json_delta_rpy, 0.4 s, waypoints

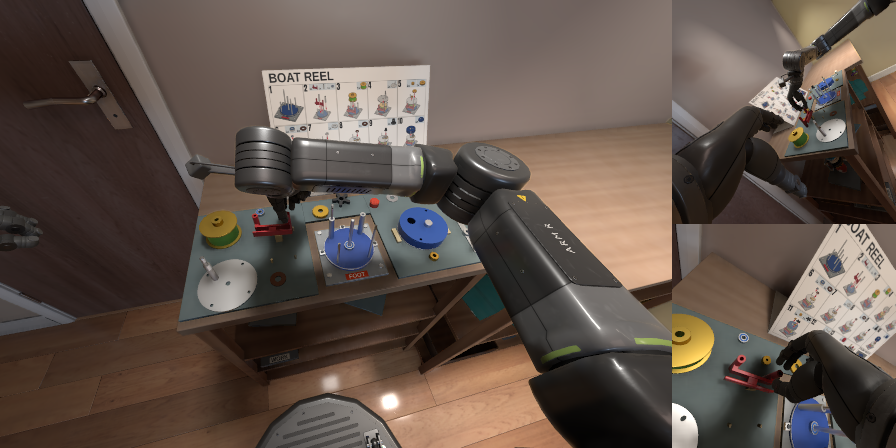R 529 -6 80, 0 0 -100, 96 -27 0, 22, tips 15 29 125, 23 65 126, 6 65 126, -10 40 66, -22 39 60. L 389 345 186, 21 -45 -87, -37 78 -50, 96, tips 15 12 123, 21 -106 124, 4 -106 125, -13 -107 122, -28 -104 102. Base. Head -13 40. Camera 157 -17 460, 63 -17 -76, -22 -97 4

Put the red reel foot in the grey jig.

{"right": {"position": {"x": 0.1, "y": 0.5, "z": -13.2}, "rotation": {"roll": 0.0, "pitch": -0.1, "yaw": 0.0}, "thumb": {"thumb_x": 0.1, "thumb_y": -0.1, "thumb_z": 0.0}, "index": {"index_x": 0.0, "index_y": 0.1, "index_z": 0.0}, "middle": {"middle_x": 0.0, "middle_y": 0.1, "middle_z": 0.0}, "ring": {"ring_x": 0.0, "ring_y": 0.1, "ring_z": 0.0}, "little": {"little_x": 0.1, "little_y": -0.1, "little_z": 0.0}}, "left": {"position": {"x": 0.1, "y": 0.2, "z": -0.1}, "rotation": {"roll": 0.0, "pitch": -0.1, "yaw": 0.0}}, "head": {"pan": -0.2, "tilt": 0.0}}
